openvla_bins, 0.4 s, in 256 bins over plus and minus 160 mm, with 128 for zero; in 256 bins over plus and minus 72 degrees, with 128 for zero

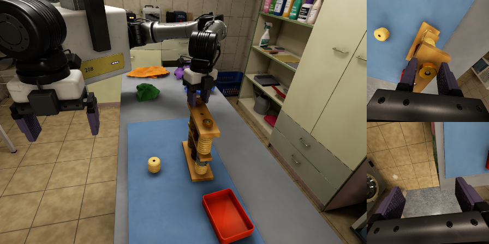R -223 10 375, -5 82 58, 97 -10 23, 94. L 48 -76 660, -5 81 58, 87 -25 42, 39. Camera 553, 5 -81 -58

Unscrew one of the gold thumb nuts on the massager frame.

128 128 128 128 128 128 255 128 128 128 130 95 105 0
